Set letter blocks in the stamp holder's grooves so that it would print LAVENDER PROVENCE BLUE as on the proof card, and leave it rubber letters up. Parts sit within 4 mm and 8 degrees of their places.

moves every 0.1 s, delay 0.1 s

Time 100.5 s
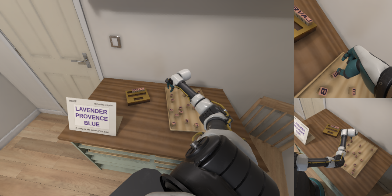C545 R545640418503600503474497597018t515524624i516570625m507544574r490540566l478539559e571596315 E460542

R506500486499528502500
R505500487499525502500
R504500489499520502500
R503499492499514501500
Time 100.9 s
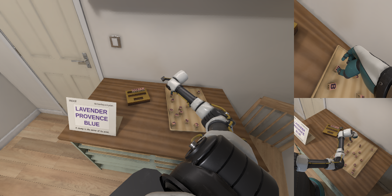C545 R548640414501600501511499599018t515524624i516570625m507544574r490540566l478539559e573598312 E460542

R501499495500508500500
hold
hold
hold
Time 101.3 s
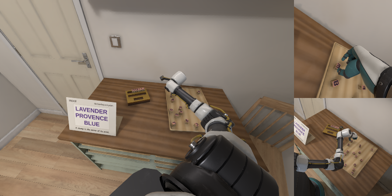C545 R549641412500600500525499597018t515524624i516570625m507544574r490540566l478539559e572600312 E460542

hold
hold
R500499499
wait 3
R500502498
R501507497500501500500
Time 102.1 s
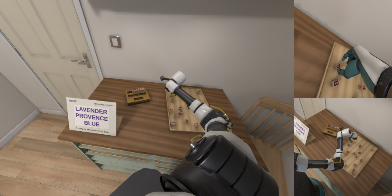C545 R549641412500600500525500597018t515524624i516570625m507544574r490540566l478539559e572600312 E460542

R501511497
R500511498
R500510499
R500509499t500505500i500495500
